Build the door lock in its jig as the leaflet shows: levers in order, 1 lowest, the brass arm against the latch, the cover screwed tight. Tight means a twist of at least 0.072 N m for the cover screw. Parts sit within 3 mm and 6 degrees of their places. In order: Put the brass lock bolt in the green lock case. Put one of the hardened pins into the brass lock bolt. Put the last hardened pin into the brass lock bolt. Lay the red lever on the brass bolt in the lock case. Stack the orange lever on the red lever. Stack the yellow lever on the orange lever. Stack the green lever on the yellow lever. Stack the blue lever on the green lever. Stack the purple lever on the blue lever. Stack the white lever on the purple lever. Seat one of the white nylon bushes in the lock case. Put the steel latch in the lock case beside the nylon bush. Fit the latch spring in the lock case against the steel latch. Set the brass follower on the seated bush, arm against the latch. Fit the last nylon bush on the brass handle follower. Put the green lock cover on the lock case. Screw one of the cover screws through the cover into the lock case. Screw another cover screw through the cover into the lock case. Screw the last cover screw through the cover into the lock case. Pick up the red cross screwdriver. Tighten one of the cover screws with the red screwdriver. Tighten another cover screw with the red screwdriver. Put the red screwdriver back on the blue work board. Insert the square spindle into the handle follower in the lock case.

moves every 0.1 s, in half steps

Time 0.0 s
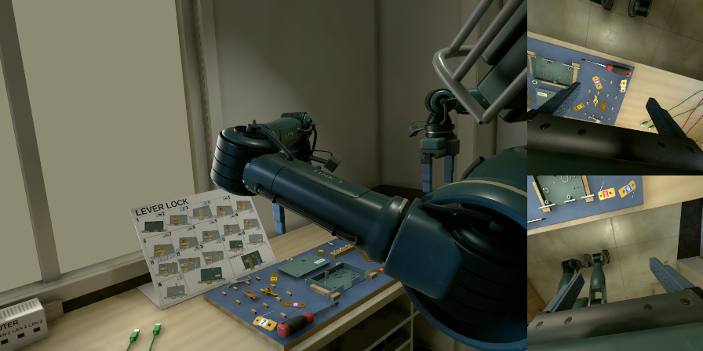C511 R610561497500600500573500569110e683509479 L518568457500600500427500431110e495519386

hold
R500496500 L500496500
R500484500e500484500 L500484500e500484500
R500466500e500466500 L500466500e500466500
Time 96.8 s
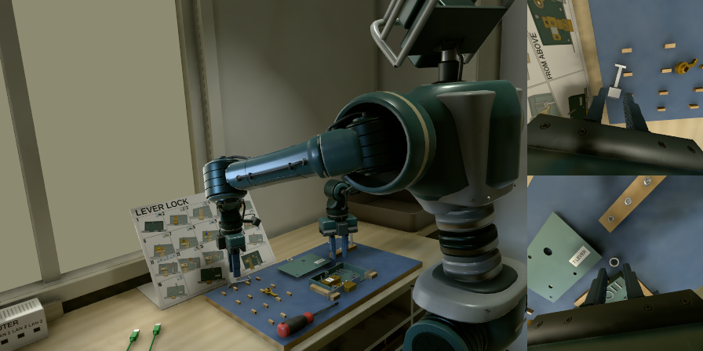C511 R552624540501600500598499518026e620551565 L471623517499600500538500408030e479539448

R500516502501500502500
R500532502
R500534500
R498524500
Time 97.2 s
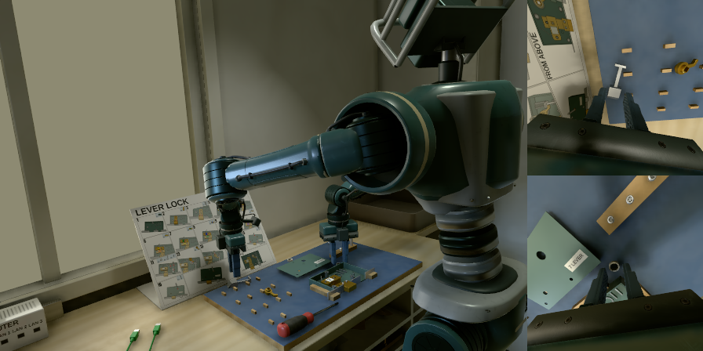C511 R552629541500600500598500518026e620553564 L471623517499600500538500408030e479539448

R498512500
hold
hold
R502500500500500500483
hold
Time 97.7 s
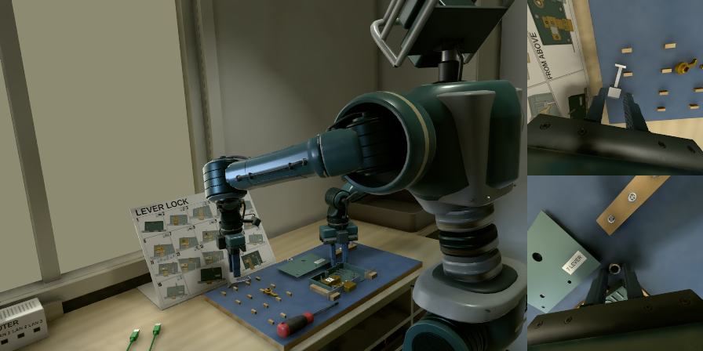C511 R552631541500600500598500518026e619554563 L471623517499600500538500408030e479539448

R500500500
hold
hold
hold
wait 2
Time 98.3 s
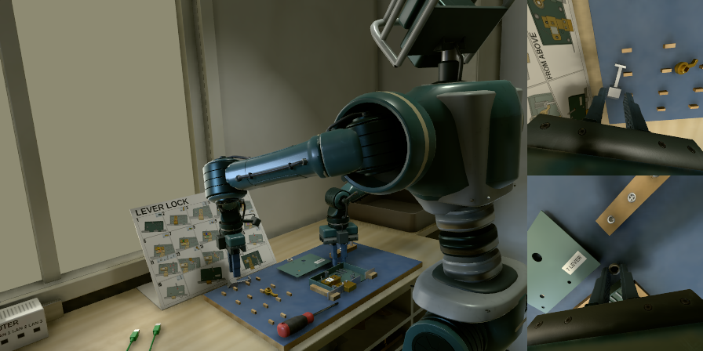C511 R552631541500600500598500518017e619554563 L471623517499600500538500408030e479539448

R500500500500500500510
R500500500500500500505
hold
hold
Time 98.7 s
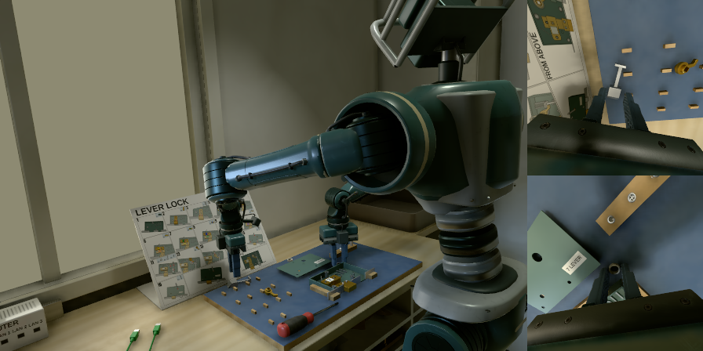C511 R552631541500600500598500518022e619554563 L471623517499600500538500408030e479539448

hold
hold
R500500500500500500487
hold
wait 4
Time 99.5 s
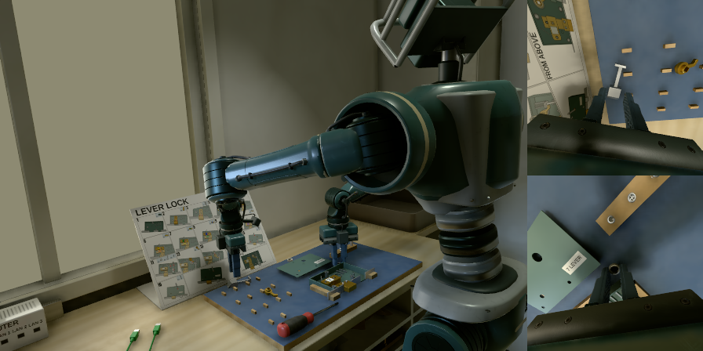C511 R552631541500600500598500518017e619554563 L471623517499600500538500408030e479539448

R500478500
R499458498500502500500e499472512
R493454478500508500500e490478508
R489464454500518500500
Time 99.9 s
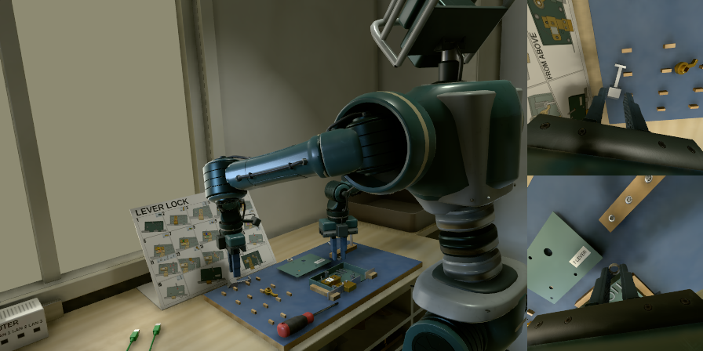C511 R552624539500600500599500515017e619550565 L471623517499600500538500408030e479539448

R483480428500528500500
R482496417500532500500
R485512428498526500500
R489518454498518500500
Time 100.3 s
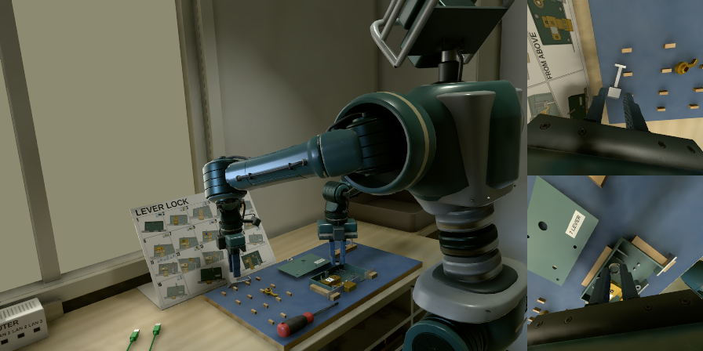C511 R548622524500600500600500495017e611554561 L471623517499600500538500408030e479539448

R495514480
R500506494
hold
hold
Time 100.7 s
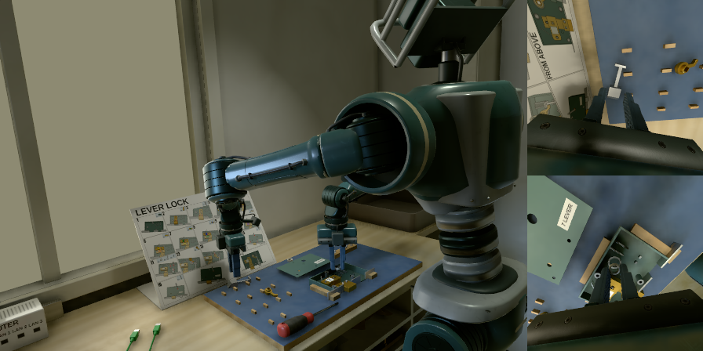C511 R548624521500600500600500492017e610556559 L471623517499600500538500408030e479539448

hold
R500504500
R500510498
R500512498
R500512500
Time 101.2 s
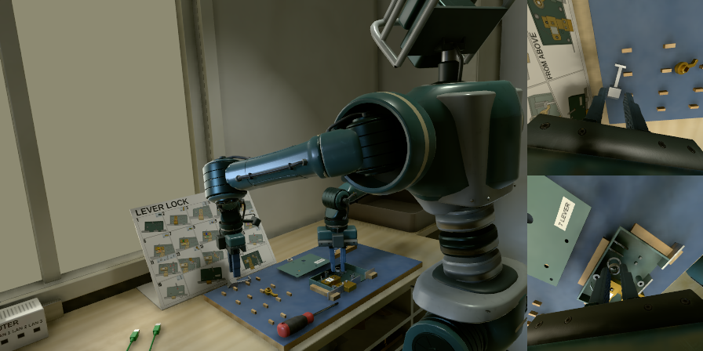C511 R548626521500600500600500492017e610556559 L471623517499600500538500408030e479539448

R500512500
R500512500
R500510500
R500510500
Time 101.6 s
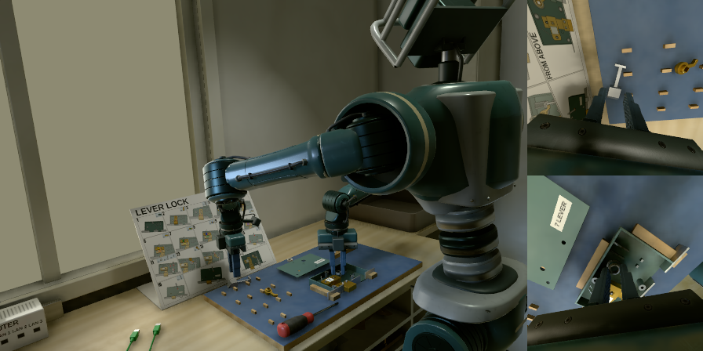C511 R548628521500600500600500492017e610557558 L471623517499600500538500408030e479539448

R500512500
R500512500
R500500500
hold
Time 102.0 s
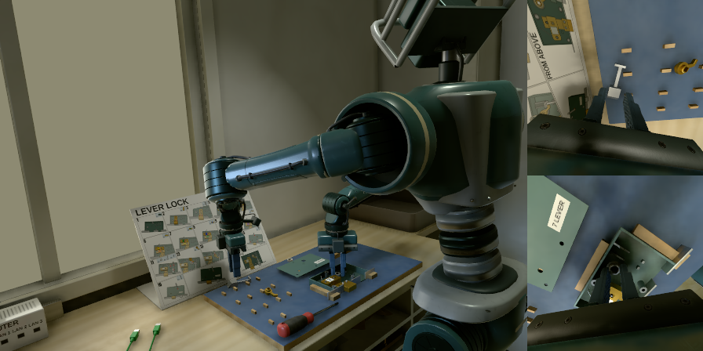C511 R548630521500600500600500492017e610558558 L471623517499600500538500408030e479539448

hold
hold
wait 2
R500496498
R500492498
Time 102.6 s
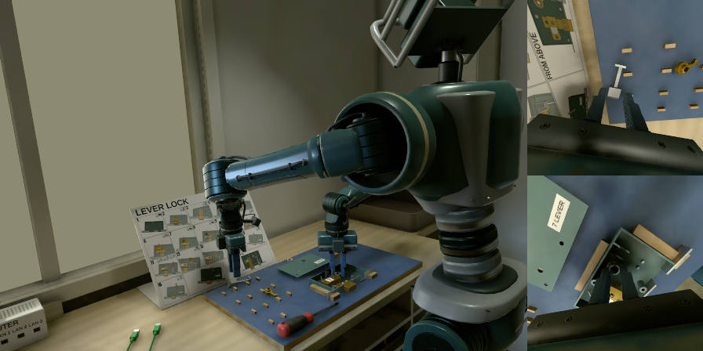C511 R548630521500600500600500492017e610558558 L471623517499600500538500408030e479539448

hold
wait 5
R500500502
hold
hold
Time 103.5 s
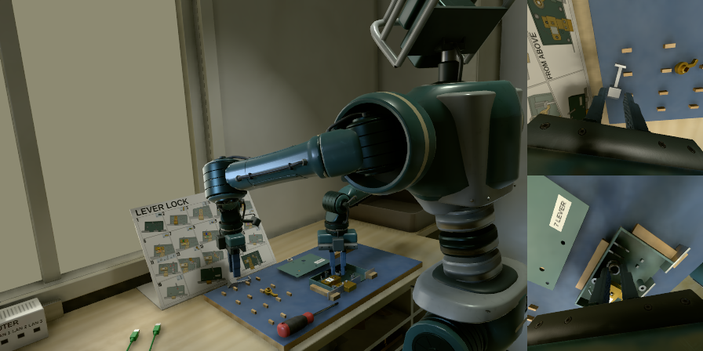C511 R548629521500600500600500492017e610558558 L471623517499600500538500408030e479539448

hold
R500502500
R500504500502500500500
R500508500
R498510500
